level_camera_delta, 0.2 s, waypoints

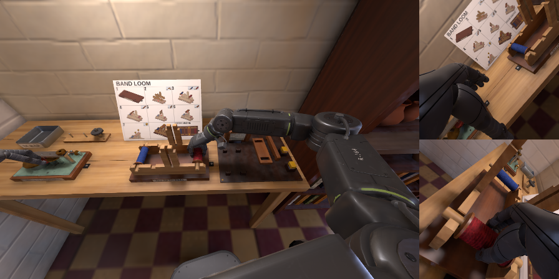R -46 472 368, 0 100 0, -100 0 4, 32, tips 11 20 106, 20 65 108, 3 66 109, -9 34 55, -18 33 50. L -454 304 164, 0 100 0, -18 0 -98, 81, tips 13 10 103, 18 -89 104, 3 -90 105, -11 -90 102, -24 -88 86. Base. Head -14 46. Camera 541, 0 72 70, 100 0 0

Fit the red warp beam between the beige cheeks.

R500502500501498500485t500502500i500497500m500498500r500500500l500500500 L500500500501500500500 B500500500
